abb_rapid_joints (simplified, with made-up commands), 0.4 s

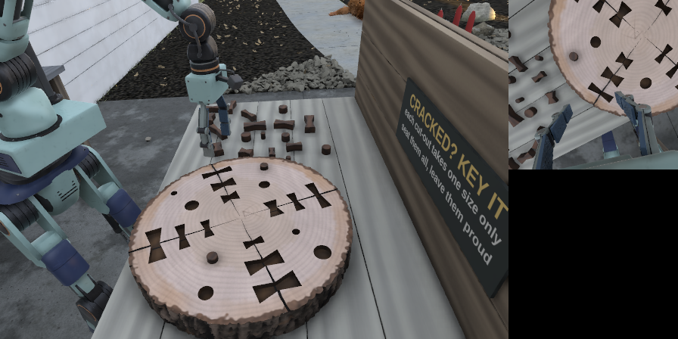R joints -19 31 1 102 -1 48 14, 498 160 155, 0 -1 -100, 9 -100 1, 96. Torso joints 400. Base. Camera 903 -437 574, -37 72 -59, 91 40 -8
MoveAbsJ [-18.6,30.9,0.6,101.6,-0.8,47.8,14.4], v10, fine, tool0;
g_MoveTo 96.3;
Set_torso [399.8];
Set_base [0.0,0.0,0.0];

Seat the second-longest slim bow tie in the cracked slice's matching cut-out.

MoveAbsJ [-29.1,31.7,2.3,102.0,-1.6,46.5,24.8], v300, fine, tool0;
